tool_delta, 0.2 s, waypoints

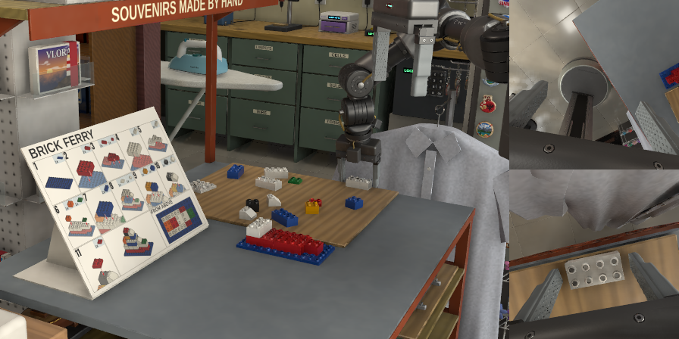R 300 609 1894, 12 97 23, 89 0 -46, 83. L 216 191 1077, 0 100 0, -31 0 95, 110. Base. Camera 639, 1 30 95, 100 -3 0

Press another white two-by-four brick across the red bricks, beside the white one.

R500500500500500500469 L500500500 B500500500
